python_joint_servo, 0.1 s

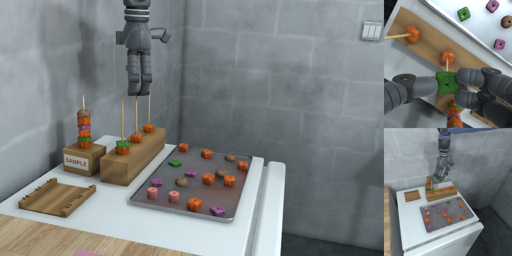R joints 114 31 -120 90 -73 20 34, 856 -228 195, 0 0 -100, -38 93 0, 20, tips 0 -24 159, 15 19 160, -15 19 160. Torso joints 712. Base. Camera 625 708 419, 8 -95 -31, -99 -11 6
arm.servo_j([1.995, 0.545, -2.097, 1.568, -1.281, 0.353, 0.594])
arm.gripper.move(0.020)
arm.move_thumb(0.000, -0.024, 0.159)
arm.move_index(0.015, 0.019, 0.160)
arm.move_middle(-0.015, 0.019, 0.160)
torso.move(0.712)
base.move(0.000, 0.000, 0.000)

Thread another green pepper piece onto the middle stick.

arm.servo_j([1.984, 0.547, -2.096, 1.572, -1.274, 0.343, 0.598])
arm.gripper.move(0.005)
arm.move_thumb(0.000, -0.018, 0.156)
arm.move_index(0.015, 0.015, 0.158)
arm.move_middle(-0.015, 0.014, 0.158)
